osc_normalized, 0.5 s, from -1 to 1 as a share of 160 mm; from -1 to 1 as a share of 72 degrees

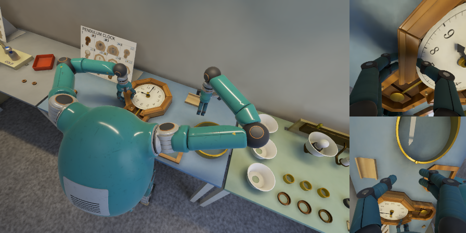R 354 -349 202, 0 0 -100, -100 -4 0, 47, tips 0 -33 145, 12 32 146, -12 32 146. L 396 125 63, 1 0 -100, 56 -83 0, 31, tips 0 24 145, 12 -24 147, -12 -24 146. Base. Camera -227 -301 907, 56 9 -82, 26 -96 7

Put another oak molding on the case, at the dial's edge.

[0.000, 0.000, 0.000, 0.000, 0.000, 0.000, 0.25, 0.000, 0.000, 0.000, 0.000, 0.000, 0.000, 0.000, 0.000, 0.000, 0.000, 0.001, -0.029, 0.006, 0.003, 0.001, 0.46, 0.000, 0.172, 0.070, 0.000, -0.150, 0.042, 0.000, -0.149, 0.044, 0.000, 0.000, 0.000]
